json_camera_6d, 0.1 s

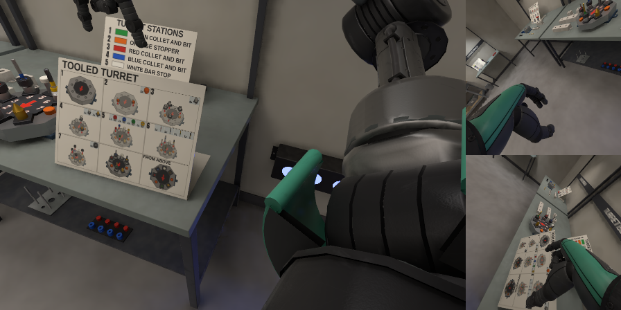R -186 -191 349, -8 74 67, -86 -38 33, 71, tips 15 -12 123, 16 105 124, 6 44 75, -10 40 66, -22 39 59. L -591 225 7, -8 76 65, 78 45 -43, 43, tips 15 -17 125, 24 -76 125, 6 -76 125, -10 -41 66, -22 -39 59. Base. Head -51 38. Camera 509, 8 -74 -66
{"right": {"position": [-0.186, -0.191, 0.349], "rotation": [-0.501, 0.548, -0.670, -0.862, -0.385, 0.330], "gripper": 0.071, "thumb": [0.015, -0.012, 0.123], "index": [0.016, 0.105, 0.124], "middle": [0.006, 0.044, 0.075], "ring": [-0.010, 0.040, 0.066], "little": [-0.022, 0.039, 0.059]}, "left": {"position": [-0.591, 0.225, 0.007], "rotation": [0.617, -0.477, 0.626, 0.783, 0.449, -0.429], "gripper": 0.043, "thumb": [0.015, -0.017, 0.125], "index": [0.024, -0.076, 0.125], "middle": [0.006, -0.076, 0.125], "ring": [-0.010, -0.041, 0.066], "little": [-0.022, -0.039, 0.059]}, "base": [0.000, 0.000, 0.000], "head": [-0.894, 0.664]}

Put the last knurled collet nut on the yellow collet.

{"right": {"position": [-0.188, -0.191, 0.349], "rotation": [-0.501, 0.549, -0.669, -0.862, -0.384, 0.331], "gripper": 0.072, "thumb": [0.015, -0.011, 0.123], "index": [0.016, 0.106, 0.124], "middle": [0.006, 0.044, 0.075], "ring": [-0.010, 0.040, 0.066], "little": [-0.021, 0.039, 0.059]}, "left": {"position": [-0.592, 0.225, 0.007], "rotation": [0.617, -0.478, 0.625, 0.784, 0.448, -0.430], "gripper": 0.043, "thumb": [0.015, -0.017, 0.125], "index": [0.024, -0.076, 0.125], "middle": [0.006, -0.076, 0.125], "ring": [-0.010, -0.041, 0.066], "little": [-0.021, -0.039, 0.059]}, "base": [-0.030, -0.015, 0.008], "head": [-0.894, 0.664]}
